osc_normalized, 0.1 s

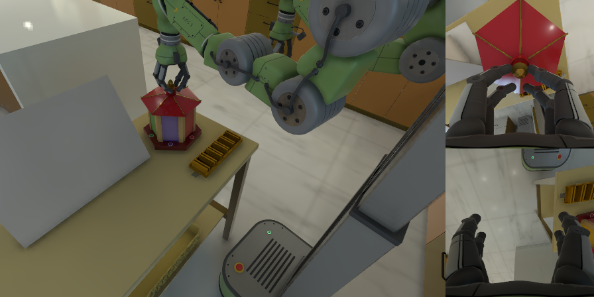R 433 -260 1064, 0 0 -100, 0 100 0, 126, tips 18 -74 147, 18 74 147, -18 74 147, -18 -74 147. L 584 130 1024, 0 0 -100, -28 -96 0, 23, tips 18 20 146, 18 -20 146, -18 -14 145, -18 14 145. Base. Camera -18 605 1480, 43 -58 -69, -74 -67 10

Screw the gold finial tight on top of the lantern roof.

[0.000, 0.000, 0.000, 0.000, 0.000, 0.000, -1.00, 0.000, 0.000, 0.000, 0.000, 0.000, 0.000, 0.000, 0.000, 0.000, 0.000, 0.000, 0.000, 0.015, 0.020, -0.001, 0.000, 0.000, -0.344, 0.87, 0.000, 0.000, 0.000, 0.000, 0.000, 0.000, 0.000, 0.000, 0.000, 0.000, 0.000, 0.000, 0.000, 0.000, 0.000]
